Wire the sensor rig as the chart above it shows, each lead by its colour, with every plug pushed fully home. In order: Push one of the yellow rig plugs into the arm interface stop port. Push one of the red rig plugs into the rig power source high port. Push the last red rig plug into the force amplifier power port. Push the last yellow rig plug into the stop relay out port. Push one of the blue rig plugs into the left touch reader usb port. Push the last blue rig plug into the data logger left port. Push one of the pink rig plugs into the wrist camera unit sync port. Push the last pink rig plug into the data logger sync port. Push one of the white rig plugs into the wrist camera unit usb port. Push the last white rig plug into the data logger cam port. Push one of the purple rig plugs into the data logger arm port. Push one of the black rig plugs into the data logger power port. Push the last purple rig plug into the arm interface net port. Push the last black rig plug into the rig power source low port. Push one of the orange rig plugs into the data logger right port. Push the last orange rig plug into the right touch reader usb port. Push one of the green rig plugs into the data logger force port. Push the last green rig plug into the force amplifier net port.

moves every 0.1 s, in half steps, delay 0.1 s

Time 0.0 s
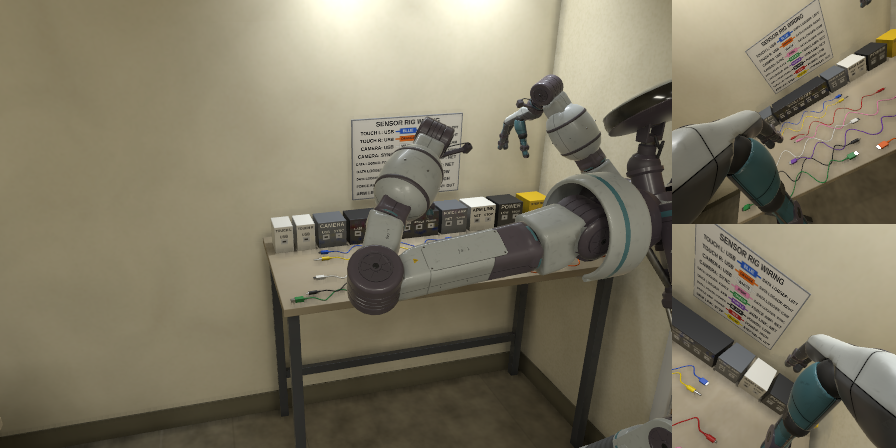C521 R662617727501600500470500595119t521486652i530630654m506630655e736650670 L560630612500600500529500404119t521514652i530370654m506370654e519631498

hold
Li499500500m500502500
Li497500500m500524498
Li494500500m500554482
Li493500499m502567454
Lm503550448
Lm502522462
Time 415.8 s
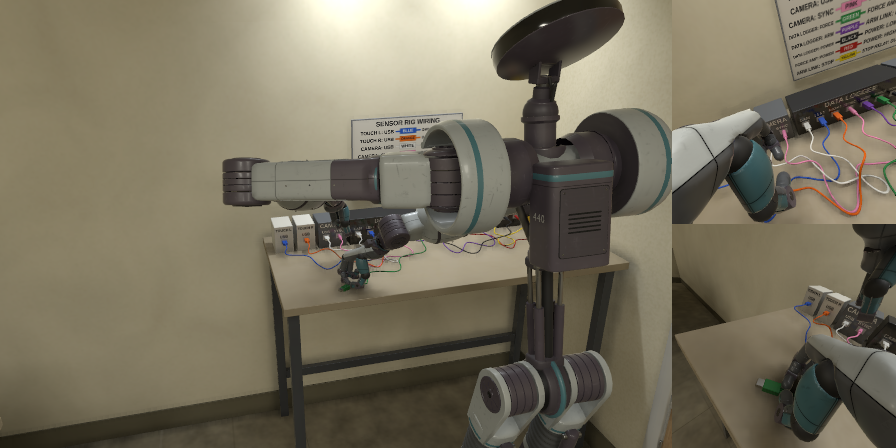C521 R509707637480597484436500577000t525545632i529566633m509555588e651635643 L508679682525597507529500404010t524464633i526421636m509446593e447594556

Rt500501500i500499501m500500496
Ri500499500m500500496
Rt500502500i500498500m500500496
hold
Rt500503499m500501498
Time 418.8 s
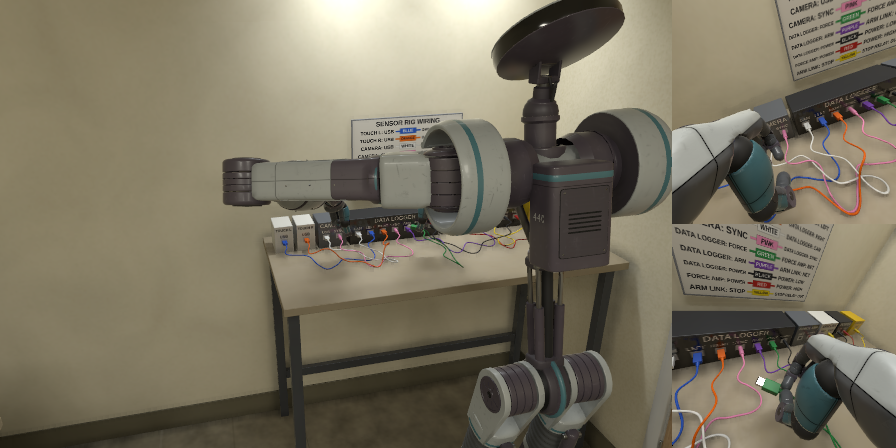C521 R576680692478597513553501585000t524547633i528566636m509556579e688626645 L508679682525597507529500404010t524464633i526421636m509446593e447594556

R572506557501540498500i502492496e511502496
R573506560501540498500e508502497
R573504560501540498500e505502497
R574506558498540499500e504504498
R572508557498540499500e500504500
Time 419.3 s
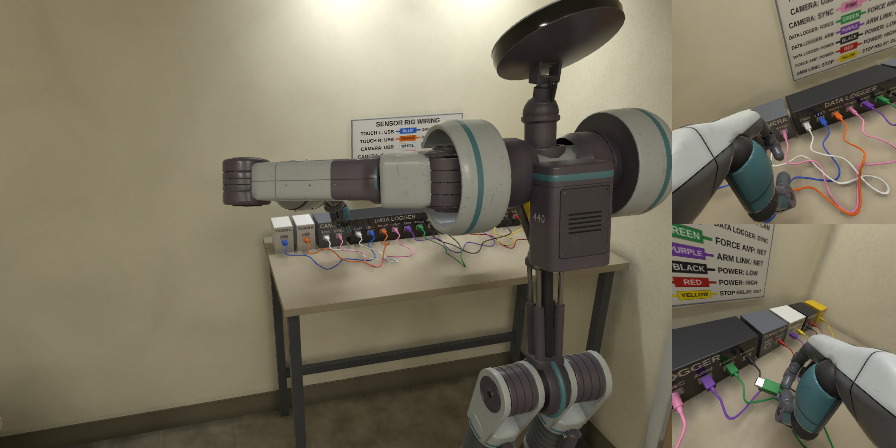C521 R595681707484596521580500560000t524547633i529566636m509556579e691627644 L508679682525597507529500404010t524464633i526421636m509446593e447594556

R570516557501540498500i500493496e496504499
R565526553501538498500i501492495e493508499
R559536548501534498500i501492495e490512497
R550542540501528498500e490516497
R539536531501520498500e490512497
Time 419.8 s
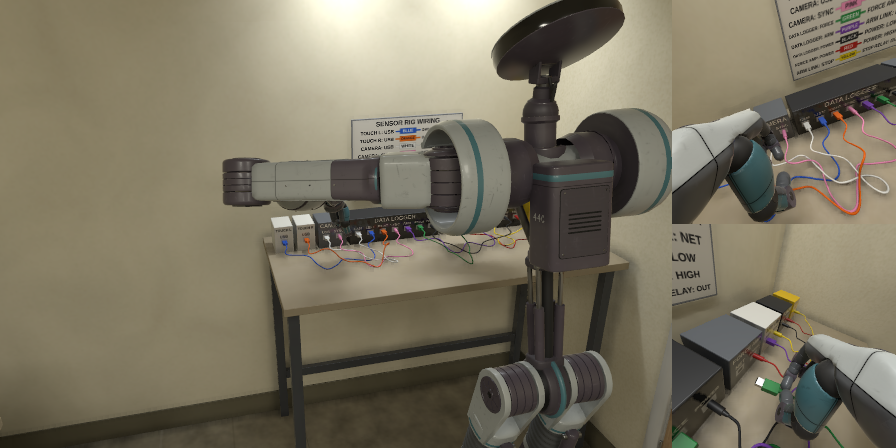C521 R612687721491597524595501531000t524547633i528566636m509556579e690629643 L508679682525597507529499404010t524464633i526421636m509446593e447594556

R527528521501514498500
R513514509i501493496
R503504503t501506497i501494496
Rt501503498i501496497m500500499
Rm500500501
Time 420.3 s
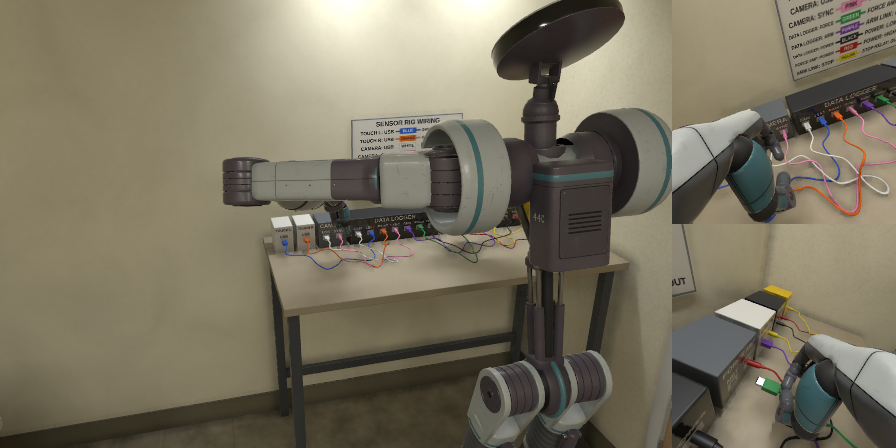C521 R617692725494597525597500523000t524547633i528566636m509556579e689631643 L508679682525597507529500404010t524464633i526421636m509446593e447594556

hold
hold
hold
hold
R495510512497502503500
R490520523493502505500
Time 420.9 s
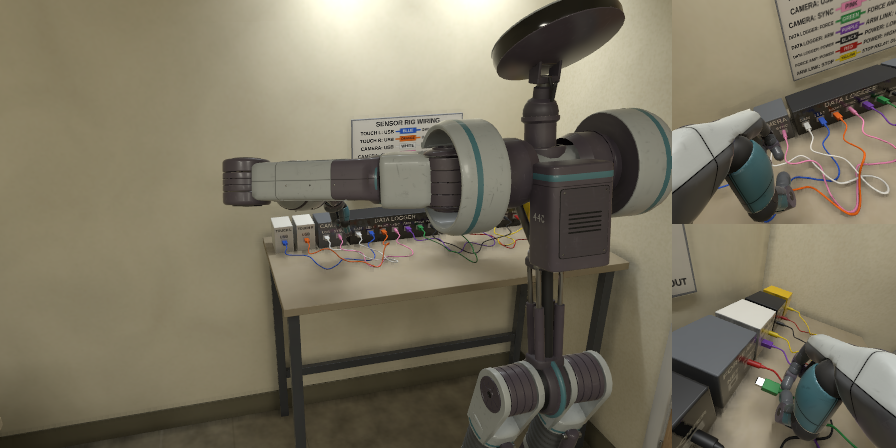C521 R617692725494597525597500523000t524546633i528566635m509556580e689631643 L508679682525597507529500404010t524464633i526421636m509446593e447594556

R487526531490502505500
R487524531493502505500t501504499
R489516525t501505498i501495497
R494508519499500502500t501506498m500500499
R497500510t501507497i501494497
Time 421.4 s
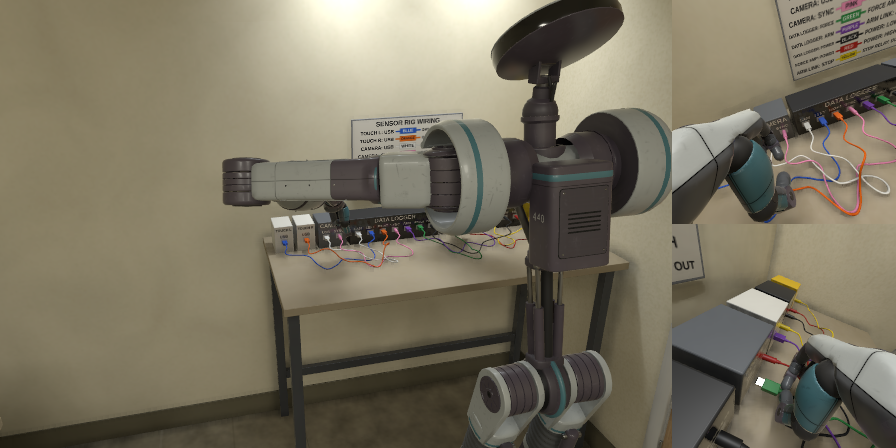C521 R614698732491598519598505521000t524546633i528566635m509556580e681632644 L508679682525597507529499404010t524464633i526421636m509446593e447594556

Rt501504498i500496498
hold
Rm500500501
R502500501
hold
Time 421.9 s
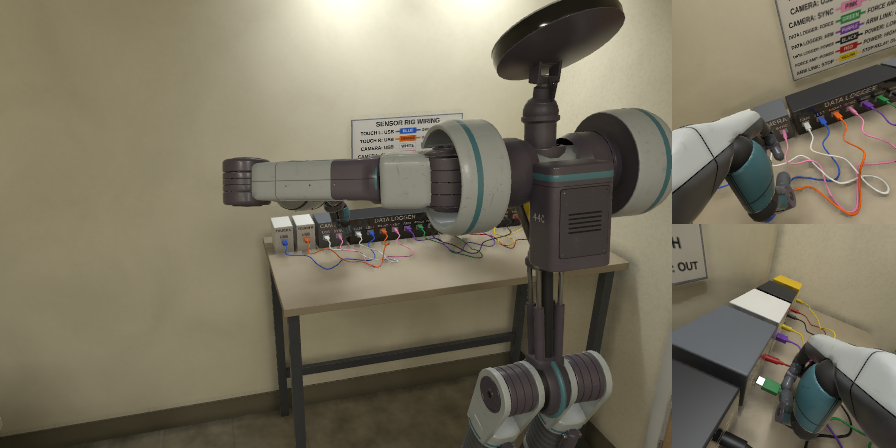C521 R613698733491598519598505521000t524546633i528566636m509556579e680632644 L508679682525597507529500404010t524464633i526421636m509446593e447594556

R502500504
R500500506
hold
R498500506
R499500507
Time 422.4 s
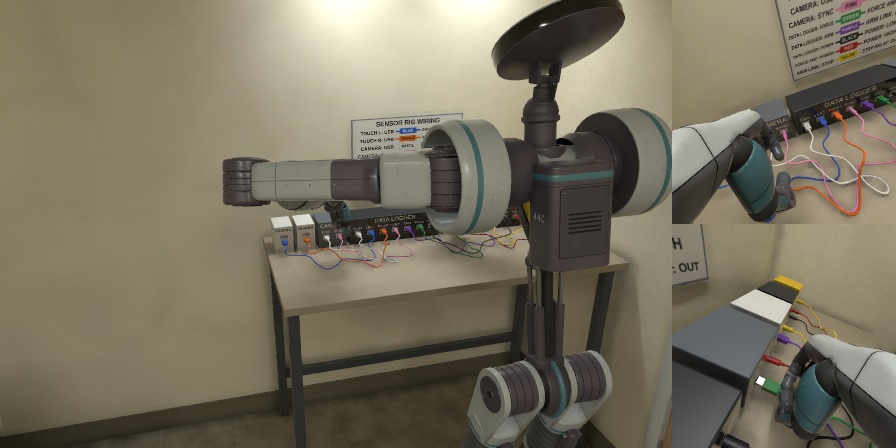C521 R613698734491598519598505522000t524546633i528566636m509556580e679631644 L508679682525597507529500404010t524464633i526421636m509446593e447594556

R499498507
hold
R499500504t501505498i501495497
Rt501506497i501494496m500500499
Rt501507497
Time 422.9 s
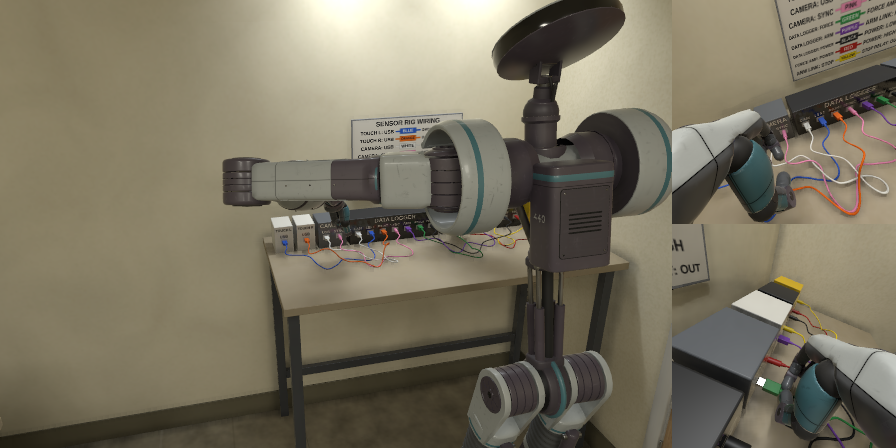C521 R613697734491598519598505521000t524546633i528566636m509556580e679631644 L508678682525597507529500404010t524464633i526421636m509446593e447594556

Rt501508496i501492495
hold
Ri502492495
hold
hold
R500500500
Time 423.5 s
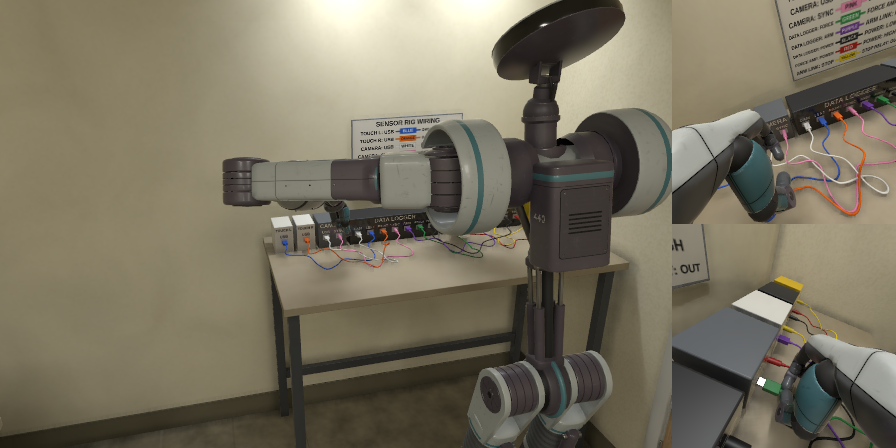C521 R613697734491598519598505521000t524546633i528566636m509556579e679631644 L508678682525597507529500404010t524464633i526421636m509446593e447594556

R500500497
R501502496
R502502494t501505498i500494497
Rt501503499i500496498e506494502
hold
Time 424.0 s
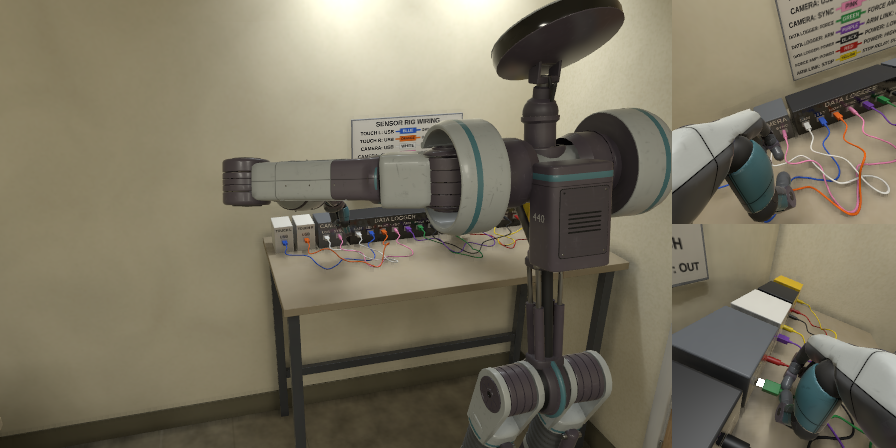C521 R613698734491598519598505521000t524546633i528566636m509556579e679632644 L508679682525597507529499404010t524464633i526421636m509446593e447594556

Rm500500501
hold
hold
hold
hold
hold
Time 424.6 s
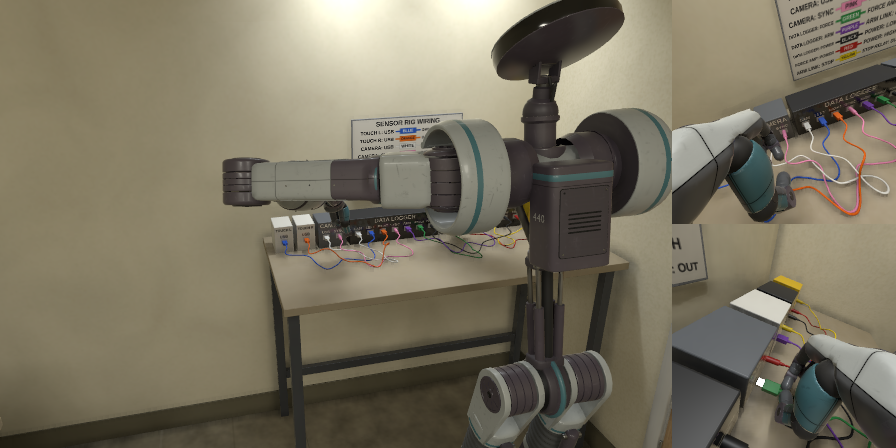C521 R614698733491598519598505521000t525546634i528565636m509556580e680631644 L508679682525597507529500404010t524464633i526421636m509446593e447594556

R498498499500500503500
R498496499499500504500
R500496500499500504500
R500498500499500504500
hold
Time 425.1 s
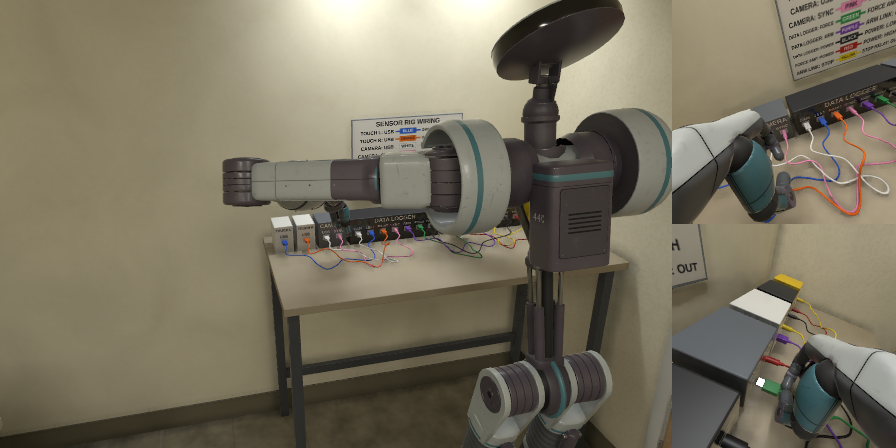C521 R613697733488597519597508521000t525546634i528565636m509556580e681631644 L508679682525597507529500404010t524464633i526421636m509446593e447594556

R499500502
R498498506
R499498507
R499500507
R498500506
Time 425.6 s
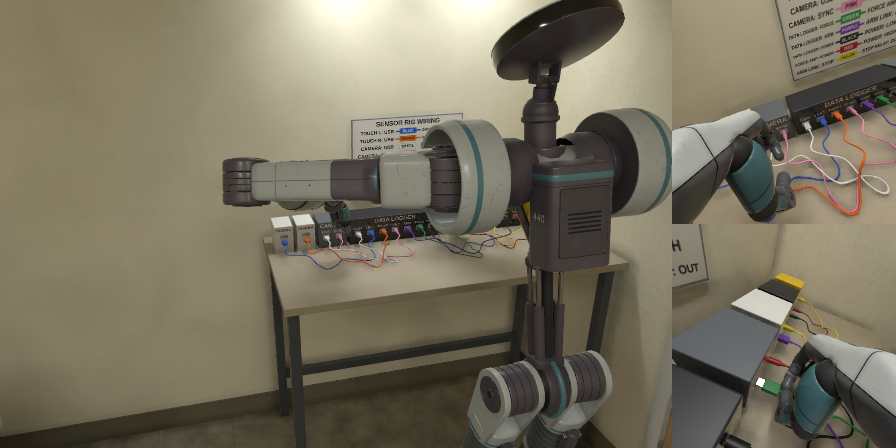C521 R613697734487597519597509521000t525546634i528565636m509556580e680631644 L508679682525597507529500404010t524464633i526421636m509446593e447594556

R499500504
hold
Rt501505498i501496497
Rt501505497i501495497
Rt501506497i501494496m500500499
Rt501507497
Rt501508496i502493495
hold
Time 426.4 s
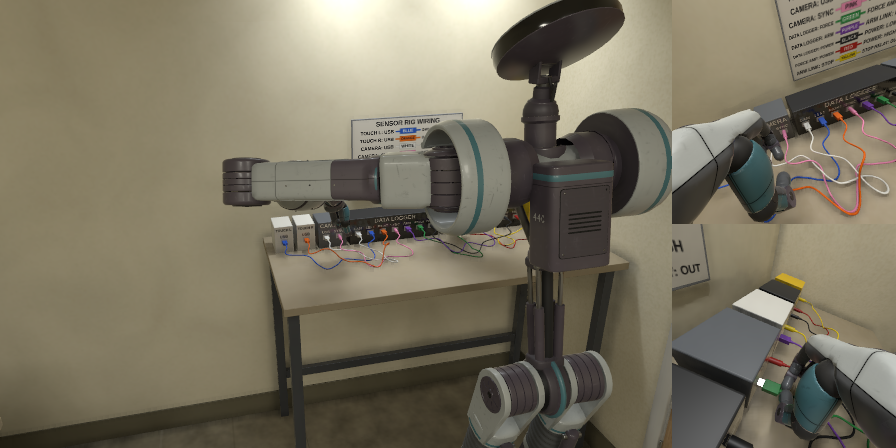C521 R613697735487597519597509522000t524546634i528566636m509556579e680631645 L508679682525597507529500404010t524464633i526421636m509446593e447594556

hold
R499500504
R498500509
R497500510
R497500510
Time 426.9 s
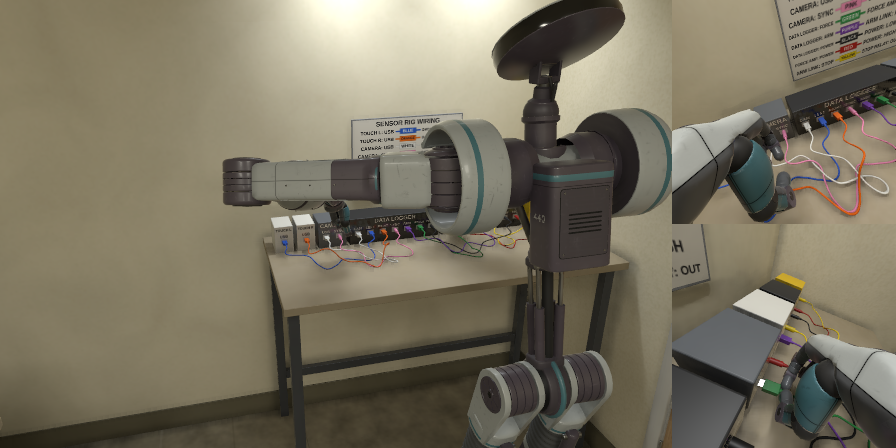C521 R613697735487597519597509521000t524546633i529566636m509556579e679631645 L508678682525597507529500404010t524464633i526421636m509446593e447594556

R497500510
R497500513
R495500515
R495500515
R495500515
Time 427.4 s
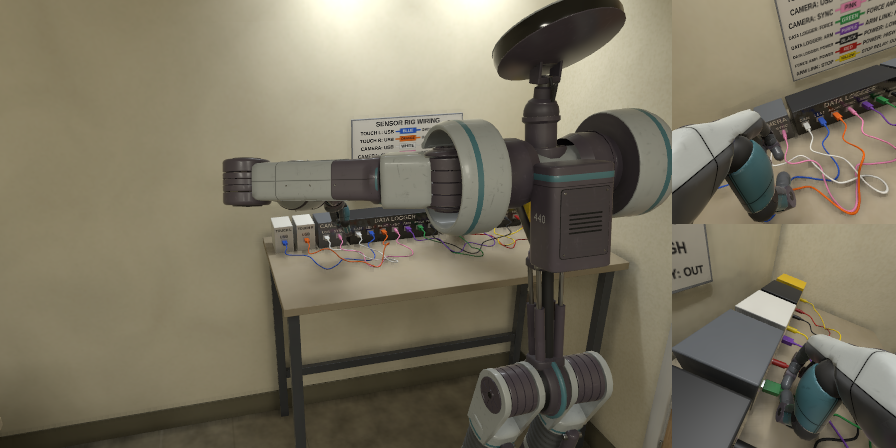C521 R612697737487597519597509521000t523547633i529566636m509556579e678630645 L508678682525597507529500404010t524464633i526421636m509446593e447594556

R497500513
hold
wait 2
R496500507t501504499i500496498
R497500503t501500500i500499500
R499500502t500499500i500501500
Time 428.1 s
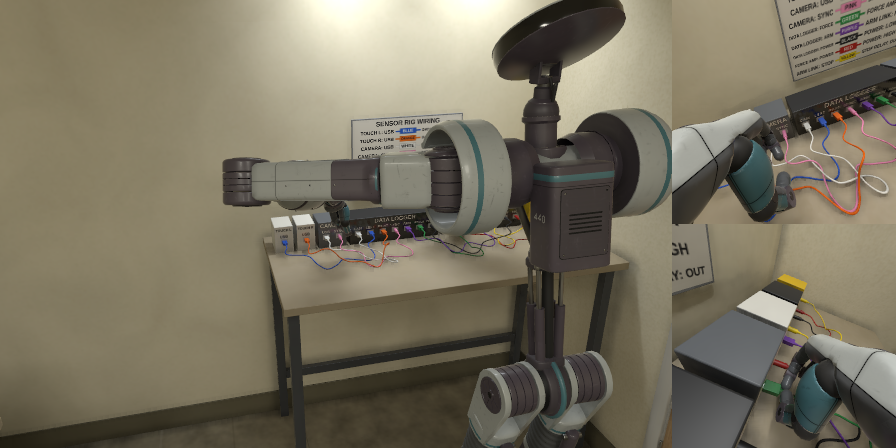C521 R612697737487597519597509521000t523547633i528566636m509556579e677630645 L508678682525597507529500404010t524464633i526421636m509446593e447594556

R500502500
R498502499t500498500i500502500
Rt500498500i500502500
Rt500495500i500507500m500500501
R500500500t500492500i498512500m500499506
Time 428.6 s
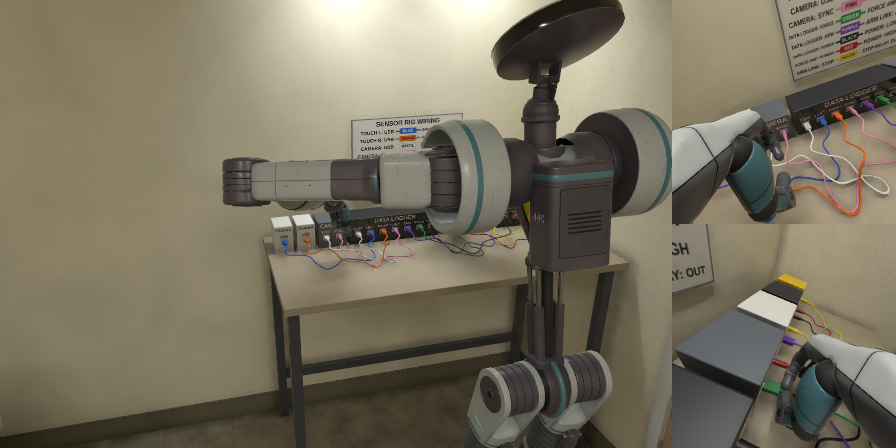C521 R612697737487597519597509521000t523545633i528568636m509556579e677630645 L508679682525597507529500404010t524464633i526421636m509446593e447594556

R500494500t501491500i498513499m500500507
R500488500t500495500i498507500m500500507
R500474500m500500507
R501462496i499499500m500499506
R506450481i500499500m499499505e529480504
